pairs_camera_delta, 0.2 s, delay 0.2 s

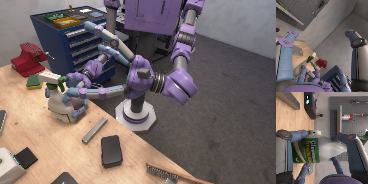R -325 48 592, -28 65 -70, -60 -69 -40, 112, tips 0 -77 178, 53 2 179, 1 55 179, -80 8 178. L -134 -74 402, -97 -24 -8, 22 -69 -69, 195, tips 0 110 179, 110 0 179, 0 -110 179, -110 0 179. Camera 591, 11 -71 -70

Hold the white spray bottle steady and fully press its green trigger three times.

R: position x=-49 y=-5 z=-3 rotation rx=+0.5 ry=-0.5 rz=+0.0 grip=-15 thumb thumb_x=-2 thumb_y=+20 thumb_z=-2 index index_x=-31 index_y=+13 index_z=-12 middle middle_x=+12 middle_y=-35 middle_z=-13 ring ring_x=+36 ring_y=-11 ring_z=-4 | L: position x=+0 y=+0 z=+0 thumb thumb_x=+0 thumb_y=+0 thumb_z=+0 middle middle_x=+0 middle_y=+0 middle_z=+1
